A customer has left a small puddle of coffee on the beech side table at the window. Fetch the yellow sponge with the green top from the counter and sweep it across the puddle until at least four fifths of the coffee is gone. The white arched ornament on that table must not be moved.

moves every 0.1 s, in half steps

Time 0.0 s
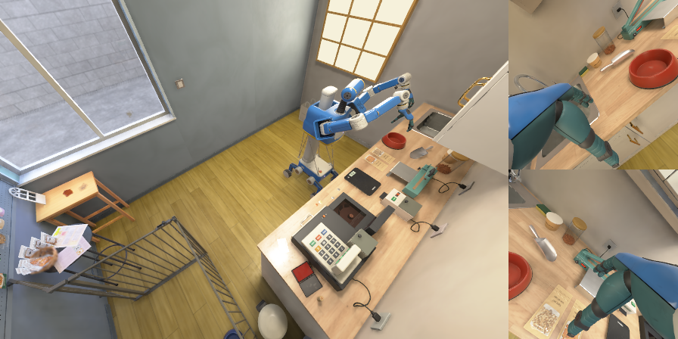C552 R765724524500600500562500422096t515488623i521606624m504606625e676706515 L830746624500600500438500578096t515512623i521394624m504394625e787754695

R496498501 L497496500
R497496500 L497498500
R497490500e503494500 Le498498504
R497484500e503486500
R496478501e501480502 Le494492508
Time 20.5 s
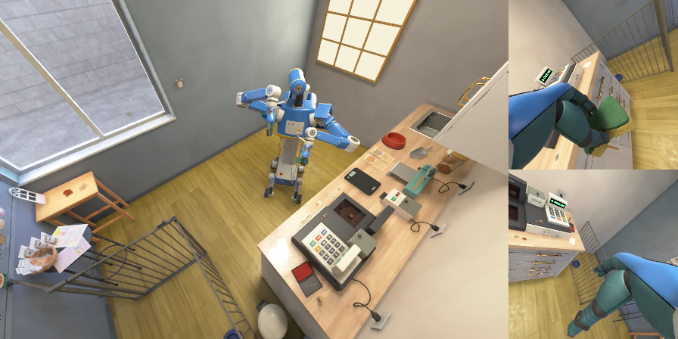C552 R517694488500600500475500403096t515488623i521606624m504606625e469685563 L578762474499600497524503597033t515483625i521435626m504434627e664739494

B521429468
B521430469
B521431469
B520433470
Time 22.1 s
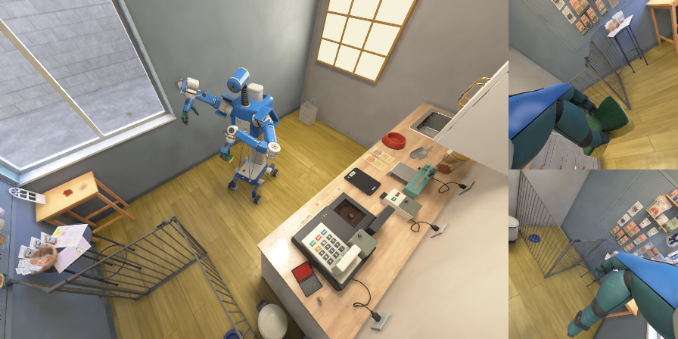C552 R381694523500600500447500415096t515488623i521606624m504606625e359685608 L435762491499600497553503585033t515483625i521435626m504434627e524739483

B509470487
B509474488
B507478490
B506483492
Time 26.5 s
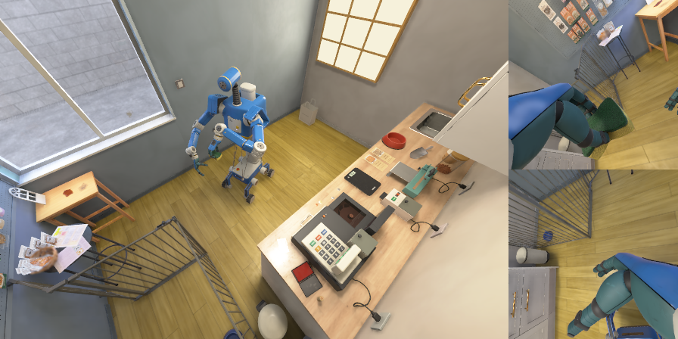C552 R371843519586528457456583465096t515488623i521606624m504606625e351796631 L413762497498600497557503582033t515483625i521435626m504434627e502739485

R516696558508542479500e616590538
R531690574509540485500e620576536
R547682591512538488500e621562535
R564670603517536488500e618548532
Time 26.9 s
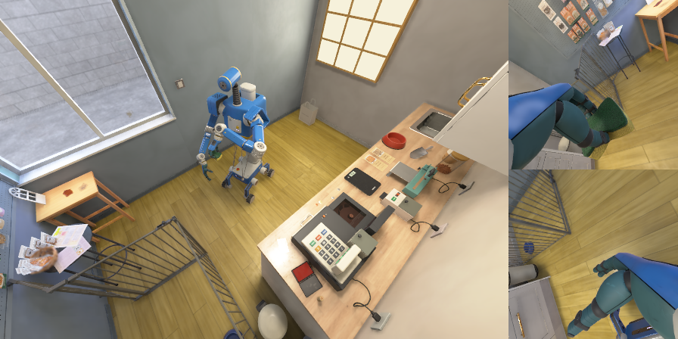C552 R376882533575521437461590483096t515488623i521606624m504606625e375812639 L414762497498600497557503582033t515483625i521435626m504434627e502739485

R577654611519532490500e611536531
R587636613520528491500e603526528
R593618612523524492500e594516523
R593598606521520493500e584508519
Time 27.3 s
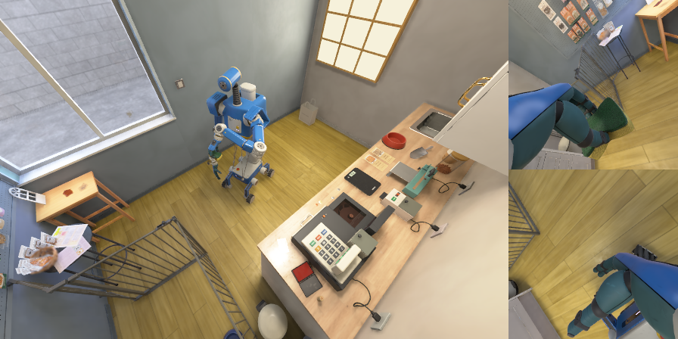C552 R393911555562525426466594504096t515488623i521606624m504606625e396817645 L414762497498600497557503582033t515483625i521435626m504434627e502739485

R590578594518516492500e572504515
R582560580517512493500e559502512
R569544566513510495500e547500508
R552530550510506498500e535498507
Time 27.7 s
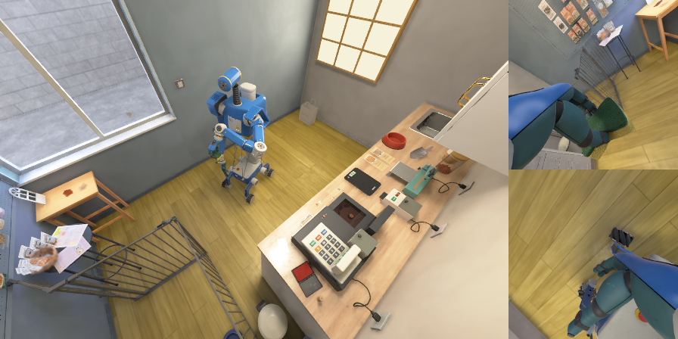C552 R409925572556531423472594518096t515488623i521606624m504606625e409818647 L414762497498600497557503582033t515483625i521435626m504434627e502739485

R536518533507504497500
R517506514
hold
R501498502
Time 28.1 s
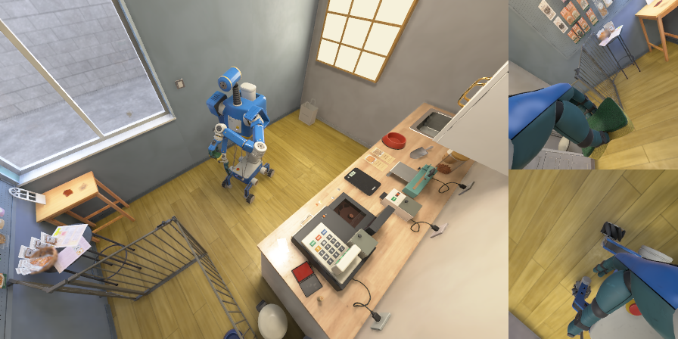C552 R414928577555533423474594521096t515488623i521606624m504606625e412818648 L414762497498600497557503582033t515483625i521435626m504434627e502739485

hold
hold
hold
hold
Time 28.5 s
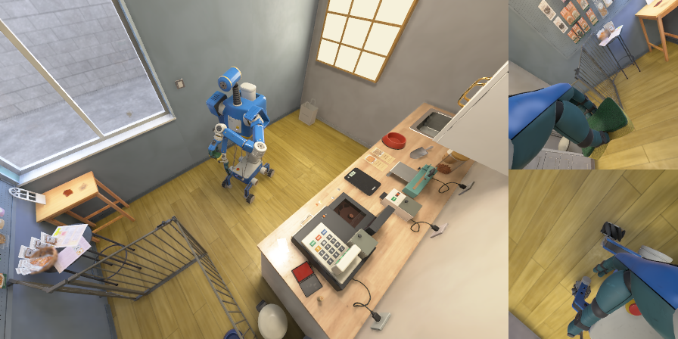C552 R414928577555533423474594521096t515488623i521606624m504606625e412818648 L414762497498600497557503582033t515483625i521435626m504434627e502740485

R497498497
hold
hold
hold
